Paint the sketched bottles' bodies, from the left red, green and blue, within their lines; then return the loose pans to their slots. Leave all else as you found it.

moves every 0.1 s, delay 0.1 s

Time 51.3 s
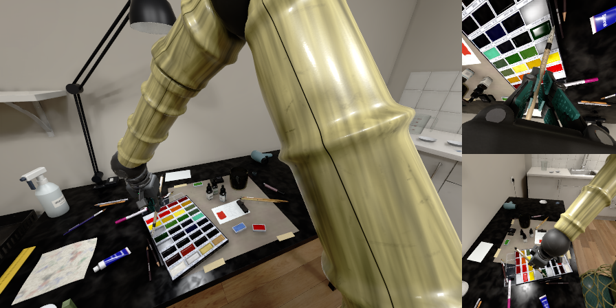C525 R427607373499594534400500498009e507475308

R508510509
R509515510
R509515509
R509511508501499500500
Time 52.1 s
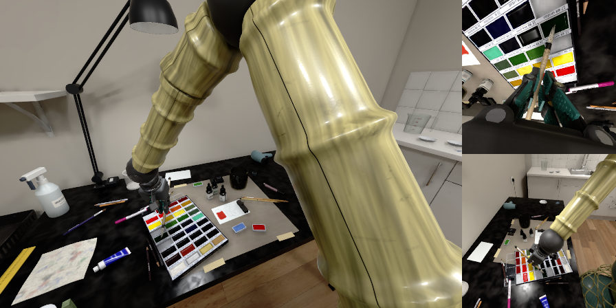C525 R432614377499594534400500497009e506477311

R505498505
R507495505
R504491502
R504487502500501499500
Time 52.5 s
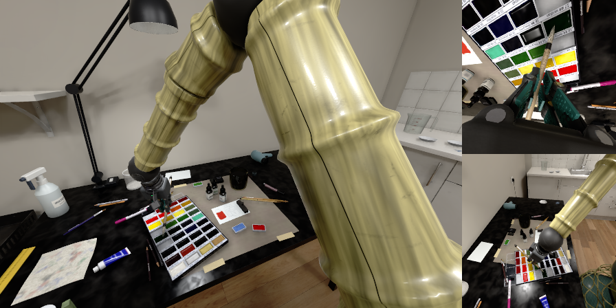C525 R433613378498594534400500497009e507477312

R511485506500503499500
R524485512499505500500
R536486517499508500500e528493503
R544489521500509500500e529494503
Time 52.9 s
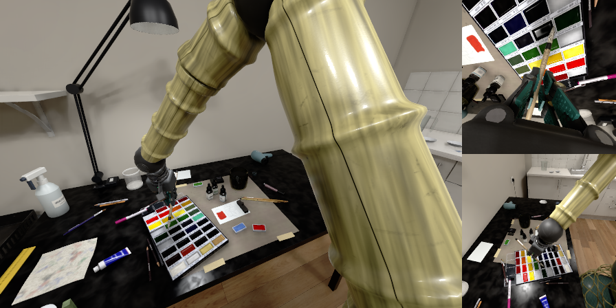C525 R441607382501594534400500502009e513475311

R547493523500510500500e526495503
R548496523500510500500e523496503
R549498524500511499500e521497503
R549500524500511499500e519499504
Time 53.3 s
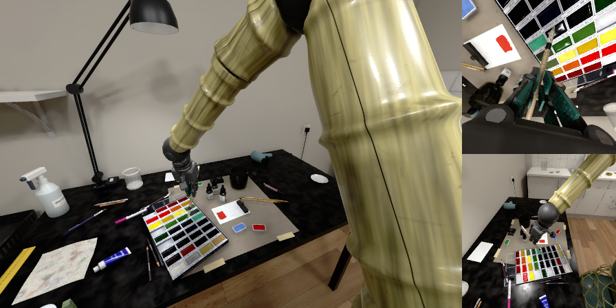C525 R461604392505594533401500517009e525472313

R548501523501510499500e518499504
R548503523501510500500
R547504523501510500500
R541506520501509499500
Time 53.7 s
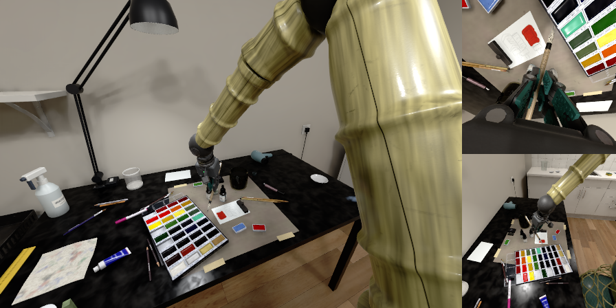C525 R482606402510594532405500532009e534472315

R533508516501507499500e507504507
R522508511501505499500e505504507
R514507507500503500500e501503505
R507506504e498502503
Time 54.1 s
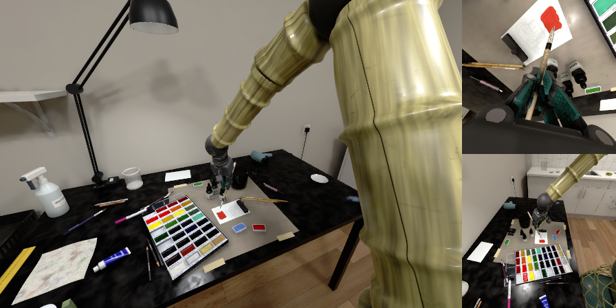C525 R495609408514594531409500541009e538473318

R502504501e497502502
R501502500e498501501
Re499500500
hold
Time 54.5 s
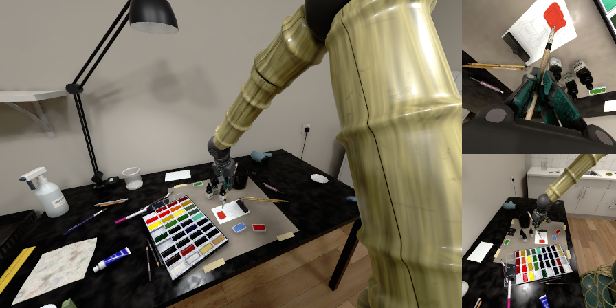C525 R496611409514594531409500541009e538474319

hold
R502505494500501500500
R505510488e495498496
R506513485e493498496
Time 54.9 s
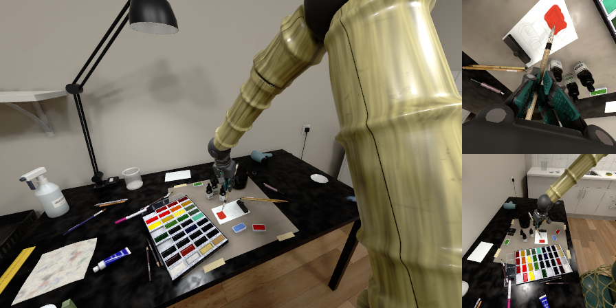C525 R496611408514594531409500541009e537474319

R506513486500501499500e493499497
R504510493
R502506500500500500500
R503503502
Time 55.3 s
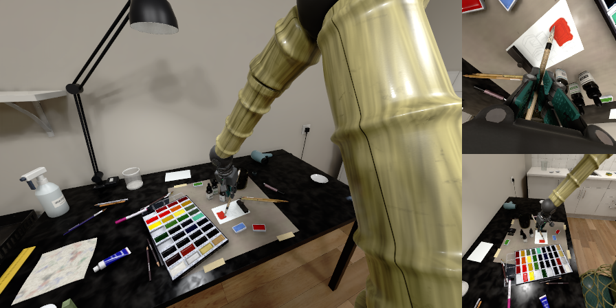C525 R499617403515594531409500542009e534473318

R504502501
R499500502
R494500504
R493500505
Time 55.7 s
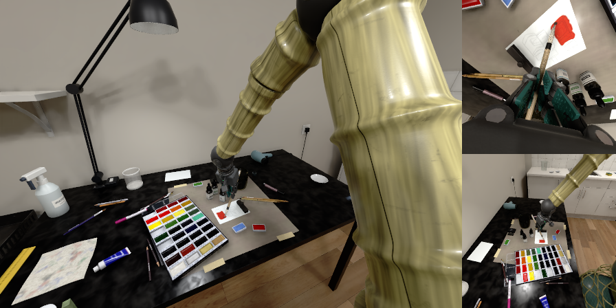C525 R499617404514594531409500542009e534474319

R496500504
R505499499
R511499495
R510499496
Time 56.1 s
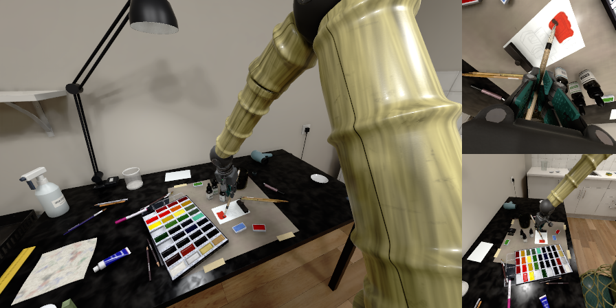C525 R499618405515594531409500542009e534475319

R504500501
R492500506
R484500508
R486500507
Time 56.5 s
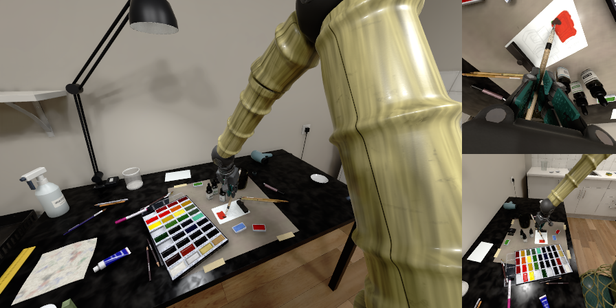C525 R499617406515594531409500542009e534474319

R494500505
R507499499e507499500
R516499493e511495496
R512499495e508497497
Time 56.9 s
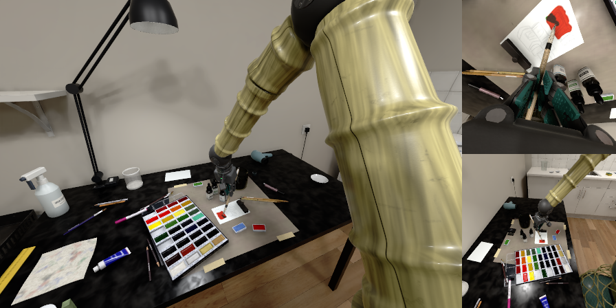C525 R499618407515594531409500542009e534476320

R502500501
R489501507
R482500509
R485499508
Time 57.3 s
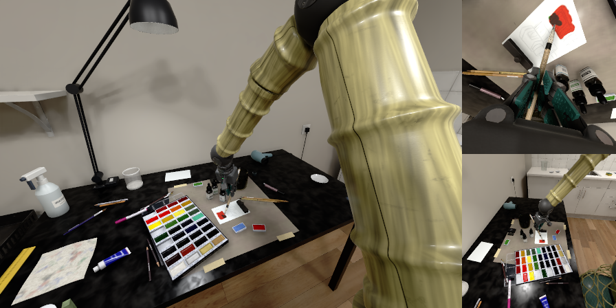C525 R498618408515594531409500542009e535475321

R494500504
R508500498
R517499493
R512498496
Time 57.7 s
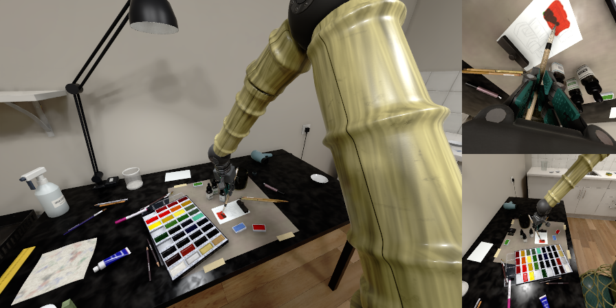C525 R498618409515594531409500542009e533476322

R502500502
R489501507e497505506
R483500508e493506508
R489499506e495504505
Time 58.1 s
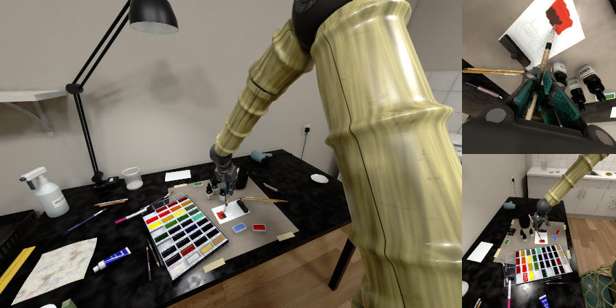C525 R497618410515594531409500542009e534476322

R499499503e500501501
R509500497e505498498
R512500495e507496496
R507499497e504498498
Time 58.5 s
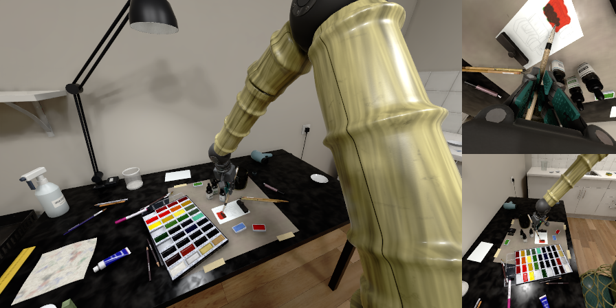C525 R497618410515594531409500542009e534477323

R501499502e501501501
R496500504e498502503
R494501504e497503503
R497500503e498501502
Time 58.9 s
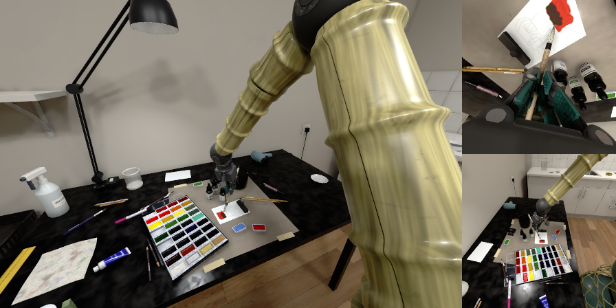C525 R498618411515594531409500542009e535477323

R501499501e501500500
R502495497e503497497
R499492495e503495494
R495490494e501495493
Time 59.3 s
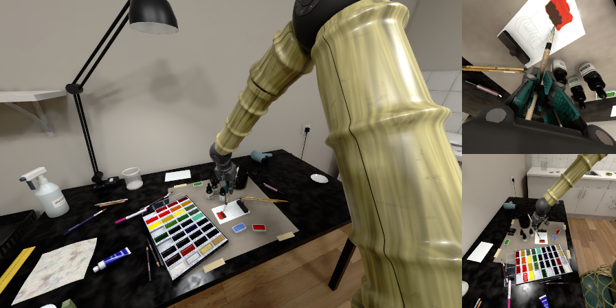C525 R498617411515594531409500542009e535477323

R492491494e499496493
R489494493e495497494
R487497492e492498495
R488499493e492499496
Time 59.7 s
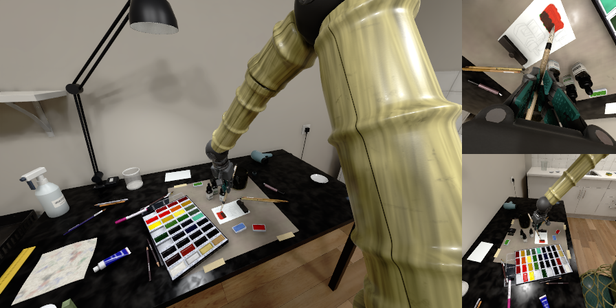C525 R494613408515594531409500542009e534475320

R491500495e495499498
R494500496e497499499
R496500497e498500499
Re499500499
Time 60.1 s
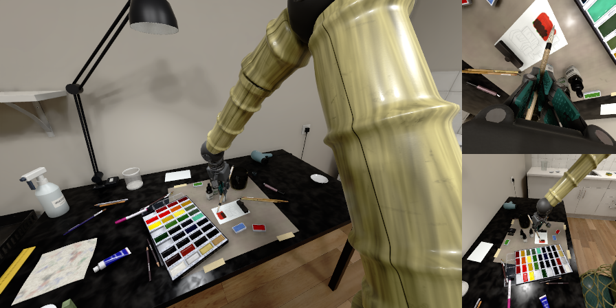C525 R490613406515594531409500542009e532475319

hold
hold
R501492501
R502482504500501500500
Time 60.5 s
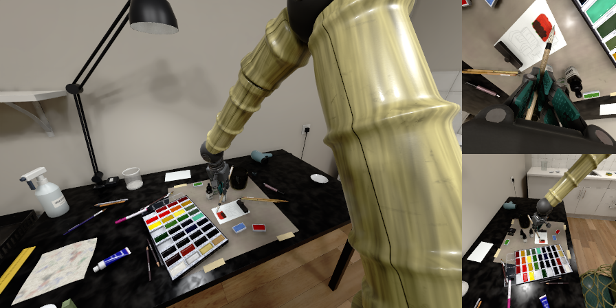C525 R490613406515594531409500542009e531475319

R505470510501502500500
R510464517501503499500e517494494
R514462524501505498500e518496497
R517463529502506498500e514498500
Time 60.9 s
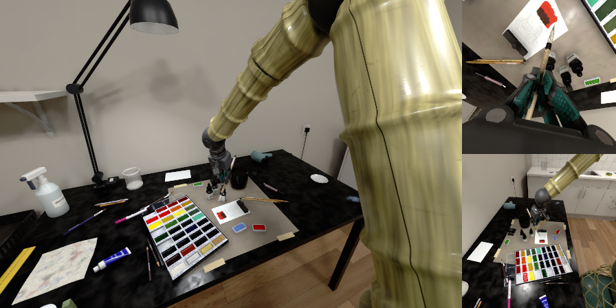C525 R493602410516594532410500544009e537472316

R518465533503506498500
R519468535503506498500
R520473537503506498500
R522477540503507498500e501508512
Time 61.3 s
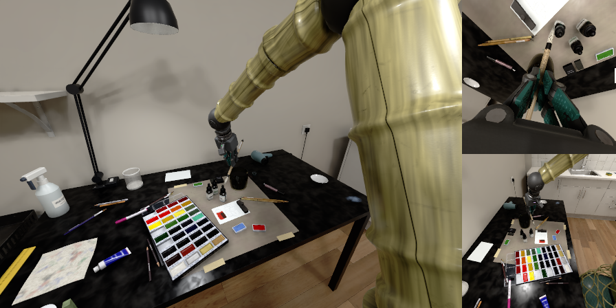C525 R501586426521592532415501553009e542472317

R524484542504508498500e499512517
R524492543504508498500
R522506539504506498500
R518518533503505498500
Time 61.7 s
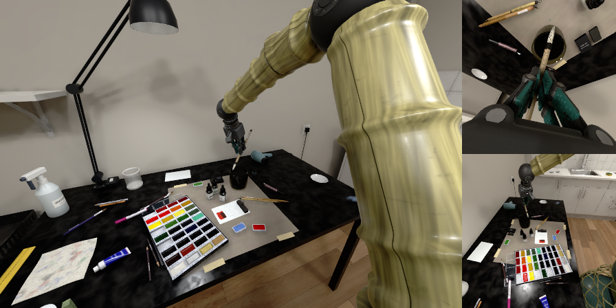C525 R511580444527590534422500562009e542477324

R514532525503504498500
R509540517502503499500e489519522
R504539509e492516517
R500531504e493512512
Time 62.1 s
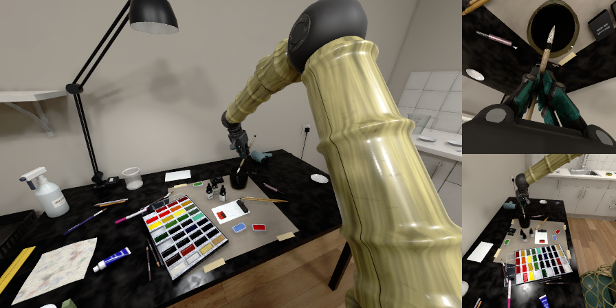C525 R517594453531589534426500567009e538485334

R496519503501500500500e493509509
R494509504
R502503497
R510500490
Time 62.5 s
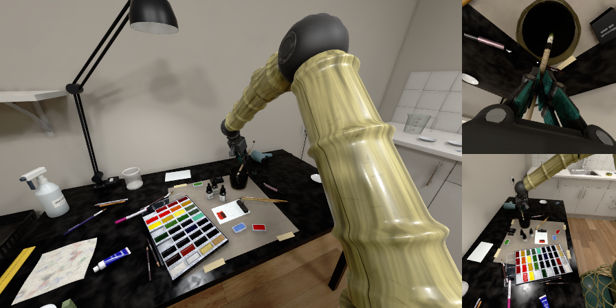C525 R516601455531588535426500567009e535489338

R503498497
R491499507
R496501503
R508501492
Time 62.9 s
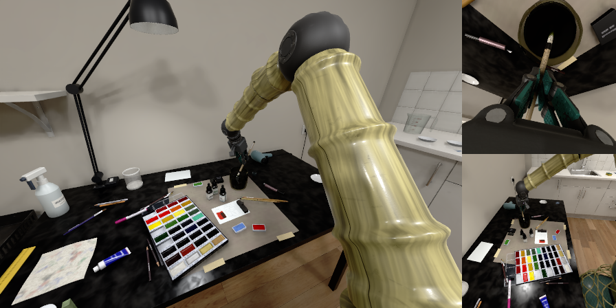C525 R516602455531588535426500567009e535489337

R504497496
R492499507e499506506
R496502504e501503503
R508501493e505495495
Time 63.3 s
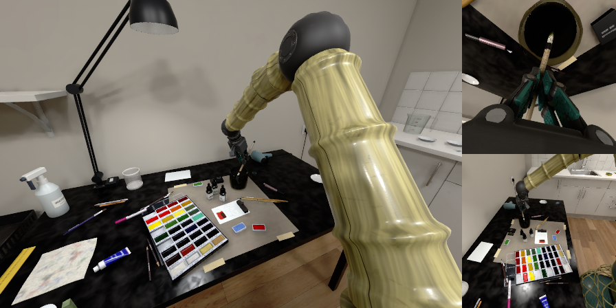C525 R516602455531588535426500567009e535489337

R503496496e502497498
R491498506e496505505
R496502503e498502502
R508502493e503495495
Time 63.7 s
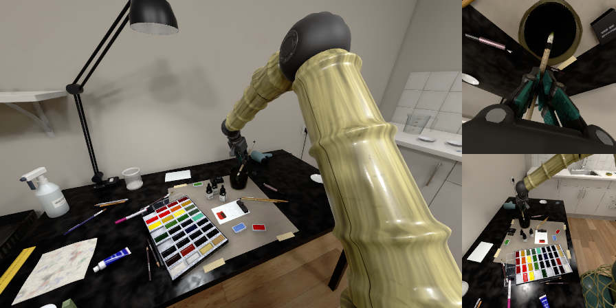C525 R516602455531588535426500567009e536489338

R504497496e502498498
R491497507e496505505
R492495507e497502502
R502487498e504494494
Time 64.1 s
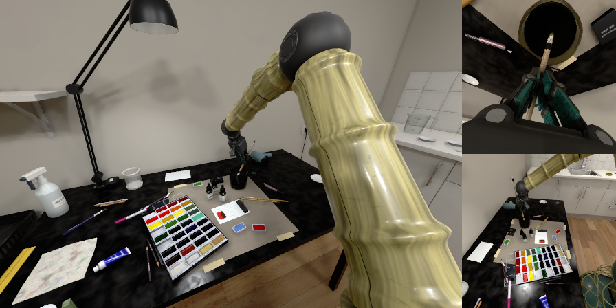C525 R516601455531589535426500567009e535489337

R505478493e508490490
R501474494e507489489
R495470491499500500500e506487485
R491465482499500501500e506483480
